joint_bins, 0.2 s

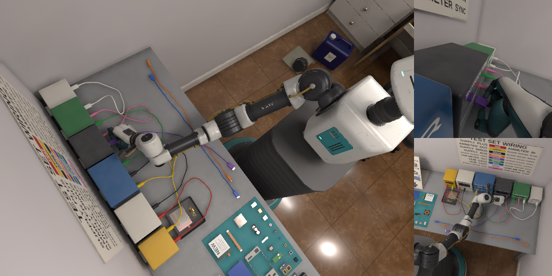R joints 40 17 43 -35 -57 105, 616 -522 28, 42 -14 -90, -4 -99 13, 13, tips 16 27 106, 17 67 108, 7 44 72, -10 41 63, -22 40 56. Torso joints 334. Base. Camera 664 -168 1118, -32 -12 -94, -76 62 18

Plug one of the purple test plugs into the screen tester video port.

128 128 128 128 128 128 17 128 131 128 128 124 128 127 128 129 128 128 130 129 126 131 128 128 128 128
